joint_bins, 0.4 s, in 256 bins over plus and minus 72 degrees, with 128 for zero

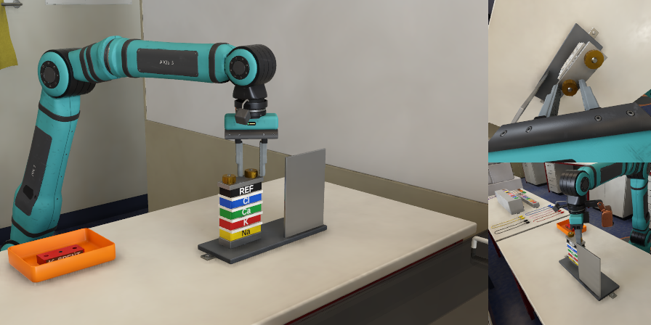R joints 5 16 73 0 90 -124, 823 -63 168, 0 0 -100, -87 -48 -1, 36. Camera 1418 -1216 521, -45 85 -25, 88 47 0

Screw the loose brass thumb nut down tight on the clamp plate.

128 128 128 128 129 105 10
